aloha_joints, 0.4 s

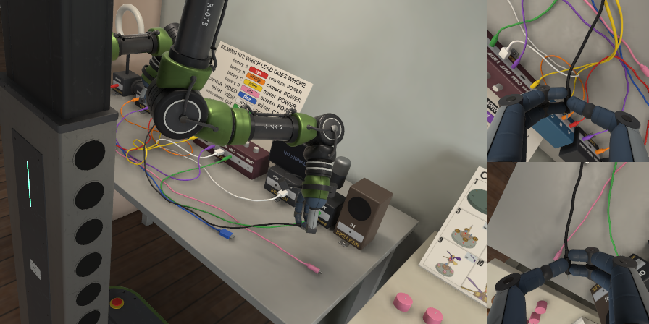R joints 28 -16 103 -37 -98 -73, 278 -392 105, 3 1 -100, 71 70 3, 0, tips 0 -8 127, 12 9 131, -12 9 131. L joints -8 -18 110 -21 -112 -42, 333 208 131, 17 -11 -98, -67 71 -20, 0, tips 0 8 127, 12 -9 131, -12 -9 131. Torso joints 816. Base. Camera -512 -755 742, 70 51 -50, 66 -73 18
[-0.147, -0.312, 1.918, -0.361, -1.962, -0.726, 0.00, 0.000, 0.008, 0.127, 0.012, -0.009, 0.131, -0.012, -0.009, 0.131, 0.481, -0.284, 1.799, -0.637, -1.707, -1.276, 0.00, 0.000, -0.008, 0.127, 0.012, 0.009, 0.131, -0.012, 0.009, 0.131, 0.816, 0.000, 0.000, 0.000]

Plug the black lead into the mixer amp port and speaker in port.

[-0.403, -0.204, 1.844, -0.340, -1.953, -0.711, 0.00, 0.000, -0.006, 0.117, 0.012, 0.006, 0.121, -0.012, 0.005, 0.122, 0.480, -0.207, 1.723, -0.650, -1.571, -1.448, 0.00, 0.000, 0.004, 0.120, 0.012, -0.006, 0.120, -0.012, -0.006, 0.120, 0.816, 0.000, 0.000, 0.000]
